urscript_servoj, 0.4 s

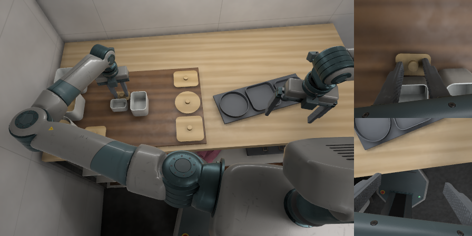R joints 99 24 -76 133 -72 97 -69, 382 -59 224, 0 0 -100, 0 -100 0, 128. L joints 70 88 -80 102 87 -80 37, 450 614 31, 0 0 -100, 37 -93 0, 39. Torso joints 697. Base. Camera -28 209 922, 42 13 -90, 22 -97 -4
servoj([1.7226, 0.4128, -1.3231, 2.3157, -1.2580, 1.6993, -1.2008]) # right
rq_move(0) # right
servoj([1.2180, 1.5307, -1.3936, 1.7864, 1.5204, -1.4013, 0.6387]) # left
rq_move(178) # left
set_torso([0.697])
set_base([0.000, 0.000, 0.0000])

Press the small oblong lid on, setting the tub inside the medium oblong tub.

servoj([1.2186, 1.5296, -1.3927, 1.7833, 1.5225, -1.4038, 0.6364]) # left
rq_move(255) # left
set_base([0.000, 0.000, 0.0002])
